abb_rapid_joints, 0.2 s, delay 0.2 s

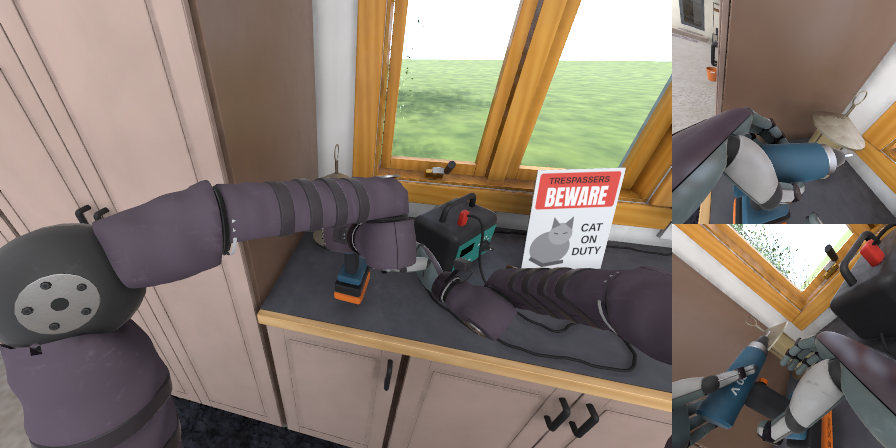R joints -24 22 -24 113 116 51 -56, 591 43 192, 9 100 -3, 100 -9 0, 84, tips 15 -7 140, 21 91 140, 4 92 140, -12 92 136, -27 94 121. L joints -17 13 19 102 95 -76 -17, 611 110 240, 82 -9 -57, -10 -99 0, 46, tips 16 -11 140, 20 -74 141, 3 -70 141, -13 -64 135, -28 -66 121. Torso joints 475. Camera 61 21 606, 82 20 -54, 24 -97 0
T_ROB_R: MoveAbsJ [-23.7,21.6,-23.5,112.6,115.6,51.3,-56.4], vmax, fine, tool0;
T_ROB_R: g_MoveTo 84.0;
T_ROB_R: Set_thumb [15.0,-7.3,139.7];
T_ROB_R: Set_index [21.1,91.2,140.2];
T_ROB_R: Set_middle [4.0,92.0,140.3];
T_ROB_R: Set_ring [-12.3,91.5,135.6];
T_ROB_R: Set_little [-27.3,93.7,120.8];
T_ROB_L: MoveAbsJ [-17.3,13.1,19.4,101.6,94.6,-75.8,-17.2], vmax, fine, tool0;
T_ROB_L: g_MoveTo 46.2;
T_ROB_L: Set_thumb [15.8,-10.6,139.8];
T_ROB_L: Set_index [20.4,-73.8,141.0];
T_ROB_L: Set_middle [3.5,-69.7,140.8];
T_ROB_L: Set_ring [-12.8,-64.2,135.4];
T_ROB_L: Set_little [-27.8,-66.4,120.6];
Set_torso [475.3];

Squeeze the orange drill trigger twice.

T_ROB_R: MoveAbsJ [-28.6,24.4,-23.7,111.7,122.6,49.1,-61.1], vmax, fine, tool0;
T_ROB_R: g_MoveTo 70.0;
T_ROB_R: Set_thumb [15.0,-4.0,139.3];
T_ROB_R: Set_index [21.1,87.2,140.2];
T_ROB_R: Set_middle [4.0,87.5,140.3];
T_ROB_R: Set_ring [-12.3,88.7,135.6];
T_ROB_R: Set_little [-27.3,90.3,120.8];
T_ROB_L: MoveAbsJ [-17.4,12.7,19.5,101.5,94.8,-75.9,-17.6], vmax, fine, tool0;
T_ROB_L: g_MoveTo 30.9;
T_ROB_L: Set_thumb [22.1,-44.5,131.9];
T_ROB_L: Set_index [19.8,-50.9,134.9];
T_ROB_L: Set_middle [3.9,-58.2,136.4];
T_ROB_L: Set_ring [-12.8,-62.3,134.5];
T_ROB_L: Set_little [-27.8,-66.5,120.6];
